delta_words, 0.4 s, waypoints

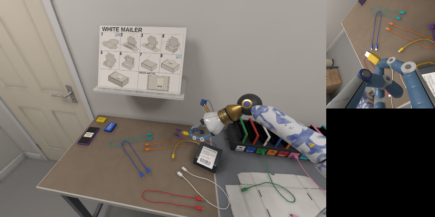R 121 465 445, -68 72 16, 74 66 17, 11, tips 0 28 100, 7 1 143, -6 1 143. Base. Camera 720, 0 60 80, 100 0 0

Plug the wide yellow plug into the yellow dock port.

R right 13 up 69 away 11 tipaway 2 cw 20 tipleft 6 close 11t500500500i496499498m504500498
